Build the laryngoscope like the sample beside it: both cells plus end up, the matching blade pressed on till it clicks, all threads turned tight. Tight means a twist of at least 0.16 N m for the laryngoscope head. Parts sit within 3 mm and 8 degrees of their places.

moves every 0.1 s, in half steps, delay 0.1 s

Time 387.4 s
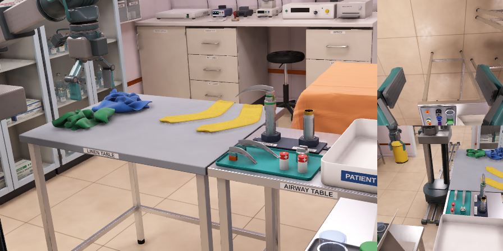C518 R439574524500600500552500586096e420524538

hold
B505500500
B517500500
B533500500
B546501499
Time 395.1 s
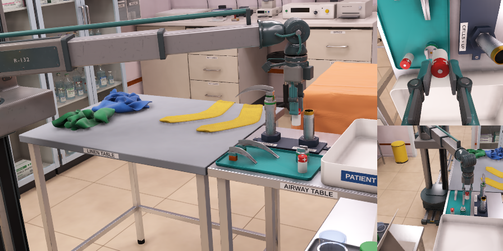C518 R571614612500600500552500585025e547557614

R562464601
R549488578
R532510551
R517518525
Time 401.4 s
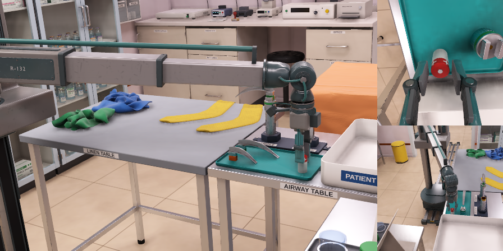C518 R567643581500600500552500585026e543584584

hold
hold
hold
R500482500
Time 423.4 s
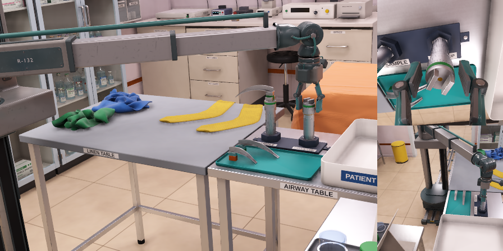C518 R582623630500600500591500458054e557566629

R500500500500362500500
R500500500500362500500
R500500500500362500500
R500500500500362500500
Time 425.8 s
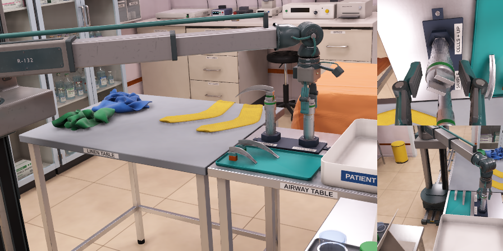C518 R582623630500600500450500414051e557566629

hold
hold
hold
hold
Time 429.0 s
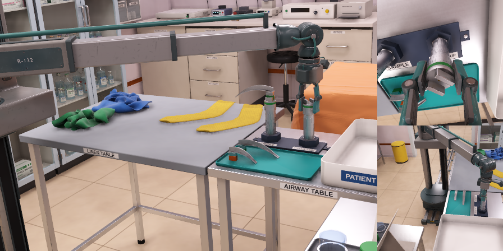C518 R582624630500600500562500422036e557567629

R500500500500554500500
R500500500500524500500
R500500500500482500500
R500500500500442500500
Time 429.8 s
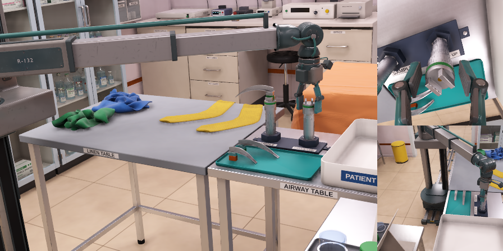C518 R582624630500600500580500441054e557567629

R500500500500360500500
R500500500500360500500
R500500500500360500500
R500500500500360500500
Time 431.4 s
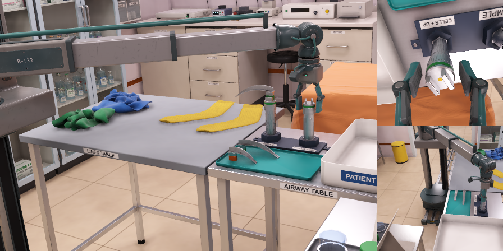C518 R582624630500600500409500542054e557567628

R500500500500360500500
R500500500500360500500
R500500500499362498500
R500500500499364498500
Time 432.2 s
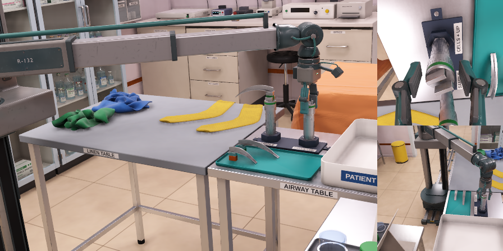C518 R582624630500600500450500413051e557567629

R500500500500488500500
hold
hold
hold
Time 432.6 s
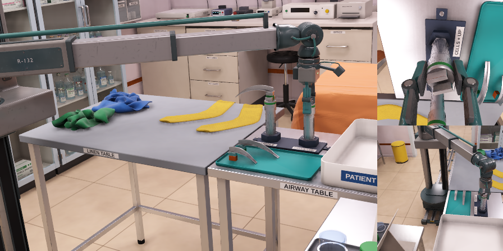C518 R582623630500600500458500409036e557567629

hold
hold
R500500500500530500500
R500500500500562500500
R500500500500596500500
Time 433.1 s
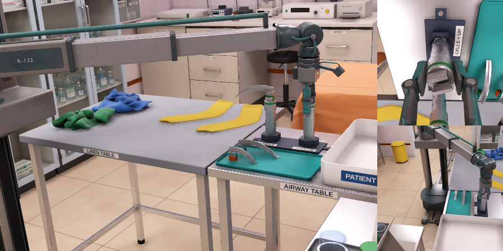C518 R582623630500600500445500417036e557567629

R500500500500616500500
R500500500500630500500
R500500500500634500500
R500500500500636500500
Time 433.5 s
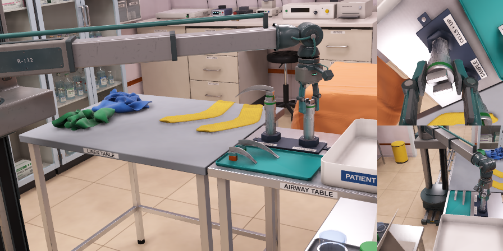C518 R582624630500600500403500475036e557567629

R500500500500636500500
R500500500500636500500
R500500500500636500500
R500500500500636500500
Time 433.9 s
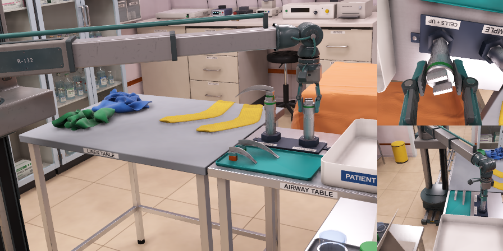C518 R582624630500600500415500553036e557567629

R500500500500636500500
R500500500500634500500
R500500500500634500500
R500500500500636500500
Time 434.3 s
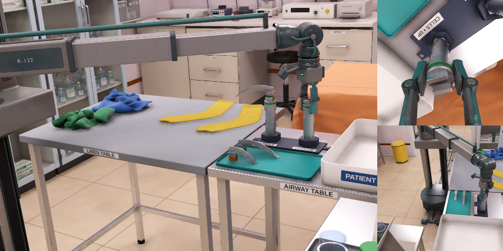C518 R582624630500600500479500598036e557567629

R500500500500636500500
R500500500500636500500
R500500500500636500500
R500500500500636500500
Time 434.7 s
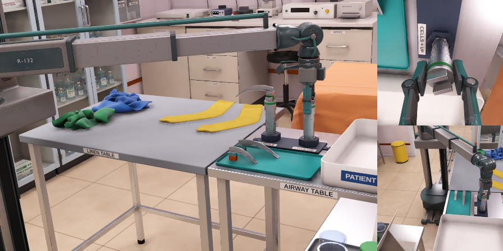C518 R582624630500600500557500582036e557567629

R500500500500636500500
R500500500500634500500
R500500500500634500500
R500500500500636500500
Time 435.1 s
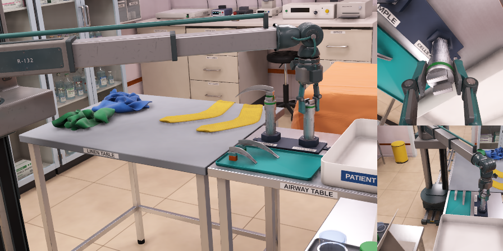C518 R582624630500600500599500516036e557567629

R500500500500632500500
R500500500500616500500
R500500500500594500500
R500500500500572500500
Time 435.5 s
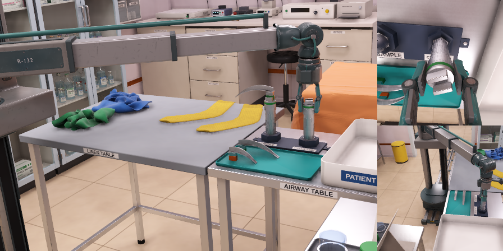C518 R582624630500600500585500447036e557567629

R500500500500556500500
R500500500500540500500
R500500500500530500500
R500500500500518500500
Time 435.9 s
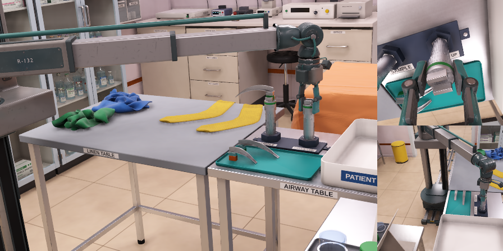C518 R582624630500600500568500426036e557567629

hold
hold
hold
R500500500500502500516
hold
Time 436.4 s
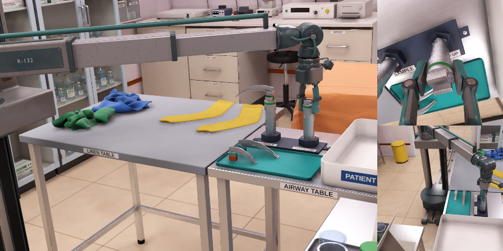C518 R582624630500600500565500424036e557567629

hold
hold
R500496500500498500500
R500480500500486500500
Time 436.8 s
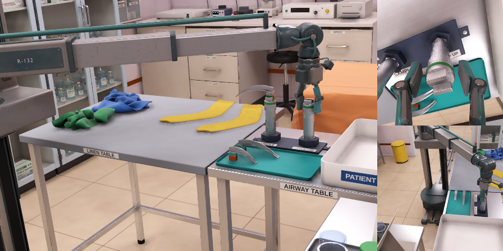C518 R582624630500600500564500424052e557567629

R500456500500470500500
R497424499500448500500
R493404499500432500497
R476414496500420500500
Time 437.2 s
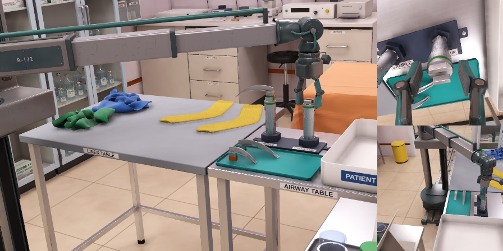C518 R582615630500600500579500438052e557557628

R455444495500416500494
R427490491500414500500
R405528488500412500497
R389554487500412500500
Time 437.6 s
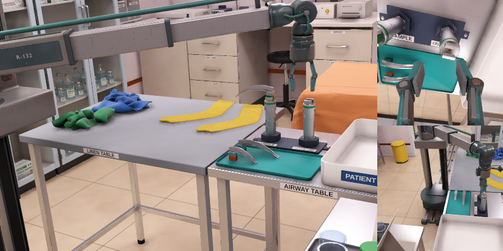C518 R573607629500600500599500484045e546553627

R384564485500412500497
R382566486500412500500
R382566486500410500496
R382568486500410500500
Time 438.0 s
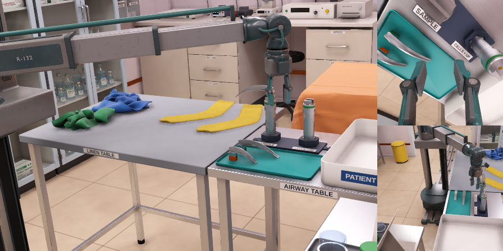C518 R553618627500600500593500536039e525563625

R385568487498412501500
R398564487500420500500
R415564490500430500500
R444558494500454500500
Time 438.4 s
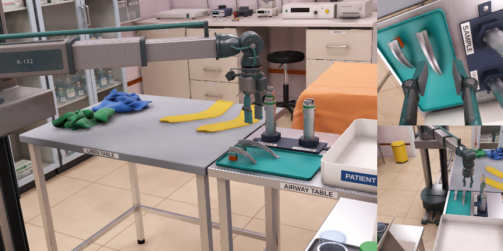C518 R534629624500600500563500577036e507573623

R465552497499478503497
R486532498499494503497
R496516500500500500497
R500504500500500500500
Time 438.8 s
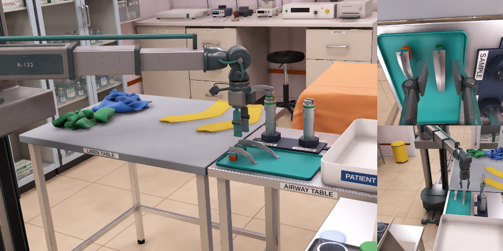C518 R528637624500600500551500586033e503579622

hold
R500500500
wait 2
R499512498
R501524497
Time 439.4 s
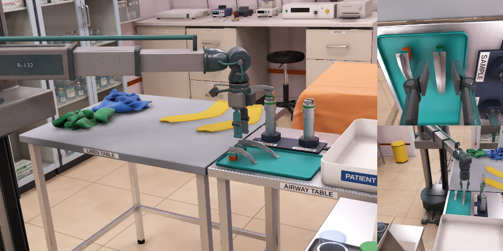C518 R528638624500600500551500586033e503579622

R501532497
R502528499500498500467
R500520500
hold
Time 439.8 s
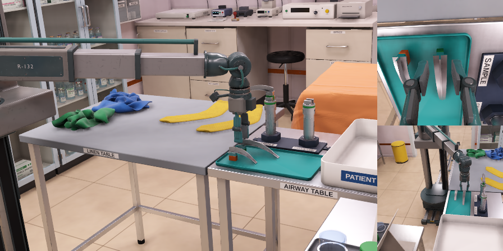C518 R528642623500600500551500586031e503584622

R500506500
hold
hold
hold
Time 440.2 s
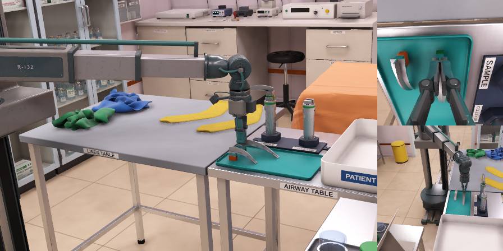C518 R528643623500600500551500586002e503584622

hold
R500478500
R502452499
R512414501
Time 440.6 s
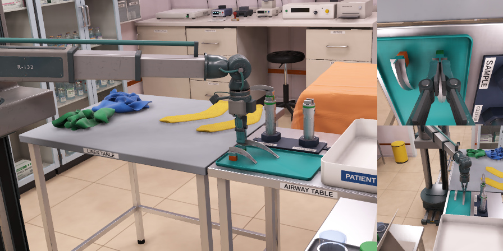C518 R528642623500600500551500586002e503582622

R524390504
R548382508500502500500
R571390510
R595404512500504500500
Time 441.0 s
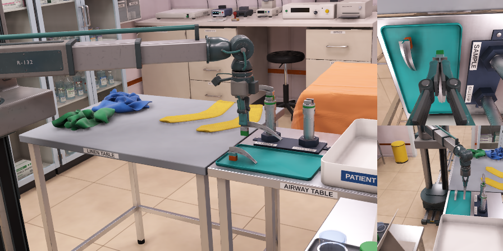C518 R533624624500600500551500586002e510565623

R611418513
R618426514500504500500
R621430515
R621432515500504500500
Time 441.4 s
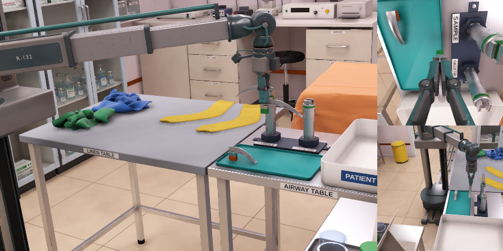C518 R552609626499600500553500585002e530553625

R621436516
R621454516499504498500
R616478515499504498500
R585510510
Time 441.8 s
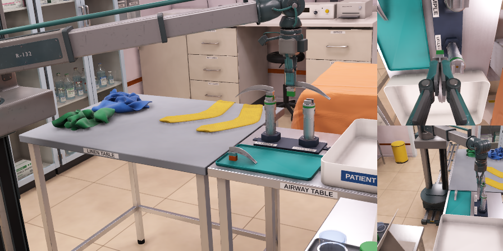C518 R573599629500600500554500584002e551545628

R549530505
R519530502
R504518500
hold
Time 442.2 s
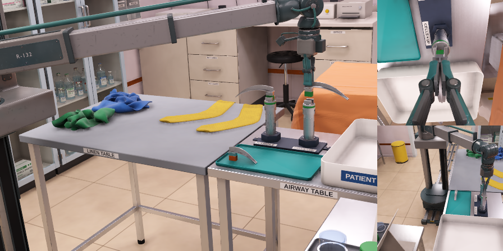C518 R582603630500600500555500583002e557548629

hold
hold
hold
R500502500
R500506500
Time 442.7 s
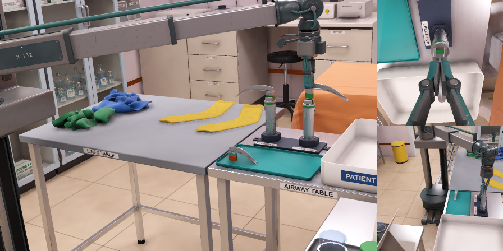C518 R582604630500600500555500583002e557549629

R498512501
R498512501
R500512500
R500512500
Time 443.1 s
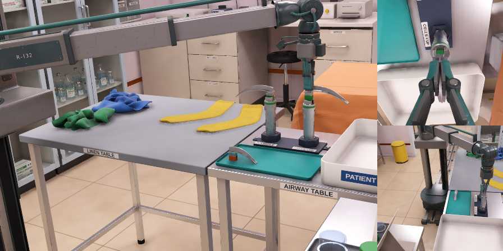C518 R582606630500600500555500583002e557550629

R500512500
R500514500
R500514500
R500514500
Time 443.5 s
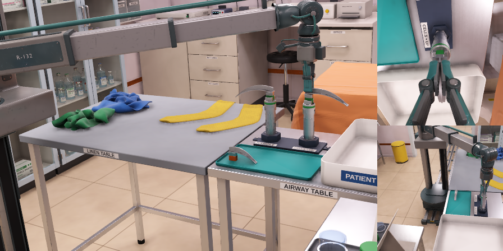C518 R582608630500600500555500583002e557552629

R500516500
R500522500
R500526500
R500530500
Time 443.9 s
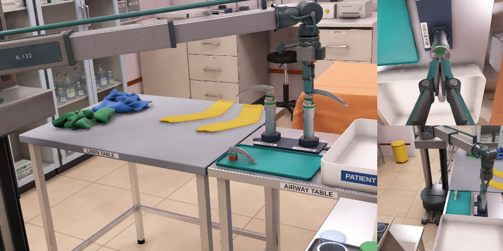C518 R582608630501600500555500583002e557553629

R502534499
R502538499501500502500
R504504500500500500500
R503504501501500502500
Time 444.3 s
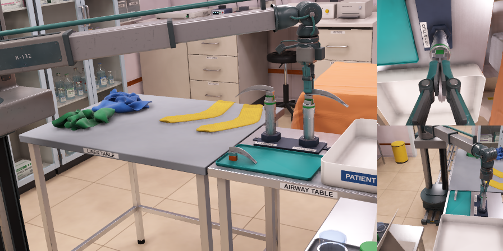C518 R582608630501600500555499583002e557553629

hold
hold
hold
R500504500
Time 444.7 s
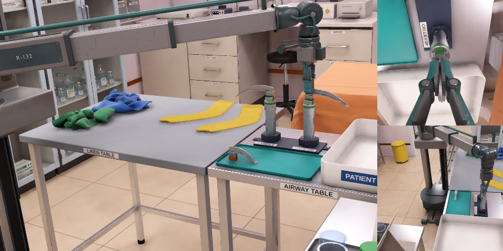C518 R582608630501600500555500583002e557553629

hold
R498500501501500502500
R498496501
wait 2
R498500501501500502524
R498502501
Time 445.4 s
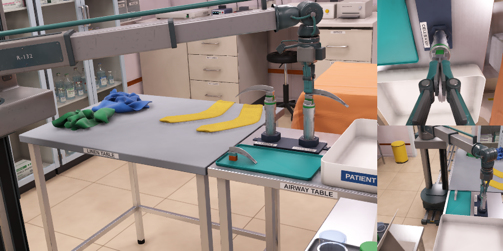C518 R582608630501600500555500584002e557553629

hold
R502500499500500500529
R502480499
R502454499500500500523
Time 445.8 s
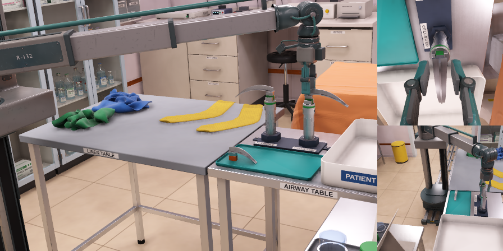C518 R582608630500600500555500584041e557552629

R500422500
R500400500500500500524
R500406500
R500426500
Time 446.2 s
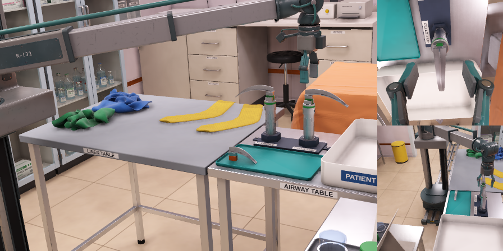C518 R582594630500600500555500584070e557539629

R500460500
R500482500
hold
hold
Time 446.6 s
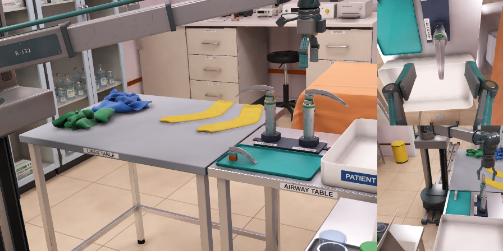C518 R582587630500600500555500584070e557534629

hold
hold
hold
hold
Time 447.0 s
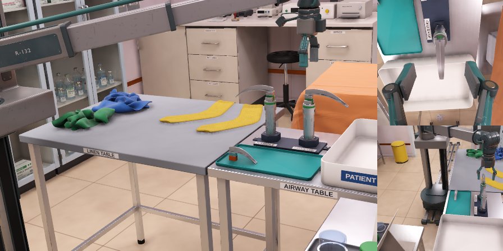C518 R582587630500600500555500584070e557534629

hold
hold
hold
hold
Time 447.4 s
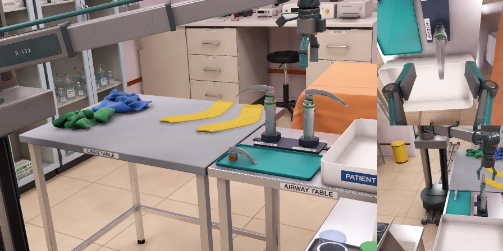C518 R582587630500600500555500584070e557534629

done
